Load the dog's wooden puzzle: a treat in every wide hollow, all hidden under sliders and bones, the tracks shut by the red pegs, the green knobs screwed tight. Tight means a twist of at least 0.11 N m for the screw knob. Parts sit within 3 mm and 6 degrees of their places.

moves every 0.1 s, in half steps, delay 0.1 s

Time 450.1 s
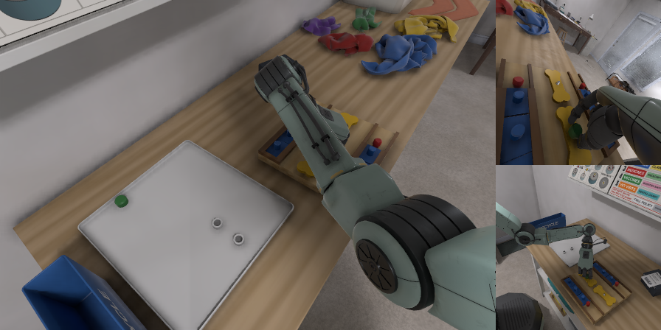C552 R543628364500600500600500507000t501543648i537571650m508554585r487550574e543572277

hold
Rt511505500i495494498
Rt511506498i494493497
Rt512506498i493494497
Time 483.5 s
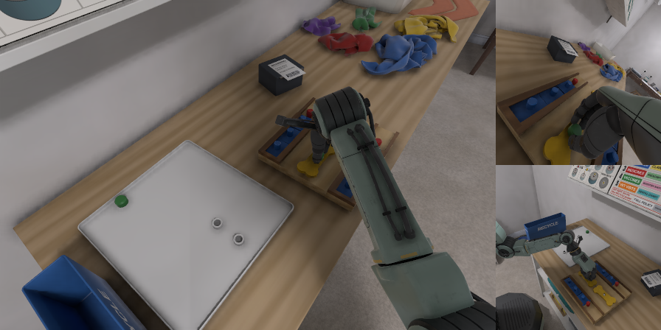C552 R543629364499600500545500589021t518536648i531575650m508576650r487550570e557588253

R501498498501562498500t505516496m500491497r500501498
R501500498499540498500t508518495i498491497m500490496r500502498
hold
Rt509518495
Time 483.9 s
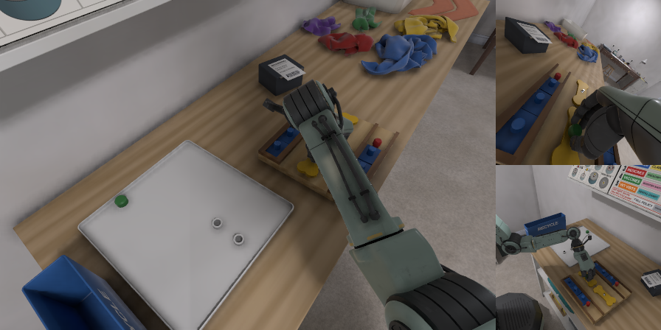C552 R543629364500600500574500568020t515536648i531575650m508576650r487551567e552585259

Rt510518495
R500500500500500500500
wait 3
Rt509516496i498492497m499491496
Rt504507499i499497499m500496499
R501498498t500499500i500501500m500501500
hold
R501500498t500499500i500501500m500501500
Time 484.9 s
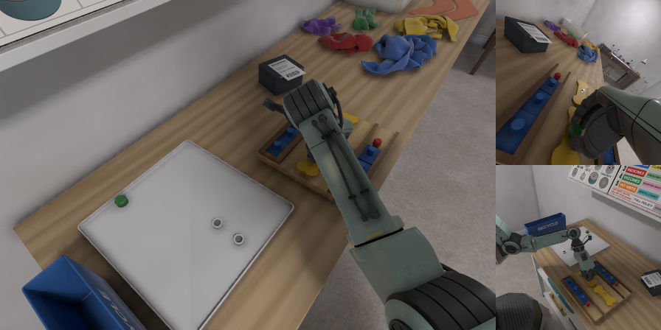C552 R543629364500600500573500568023t516535648i531576650m508577650r487552567e552585260

hold
Rt501498500i500502500m500502500
Rt501494500i499507500m500507500r500499502
Rt502492500i499510499m500508499r500497507
Rt503494500r500497508
Ri500503500m500502500r500497508
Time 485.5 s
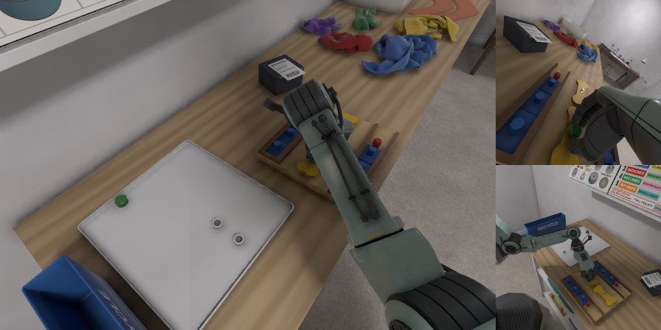C552 R543629364500600500574500568035t516529648i531583650m508584650r487551569e552585260

Rt502500500r500499506
Rr500500504
Ri500499500
R500498500r500500501
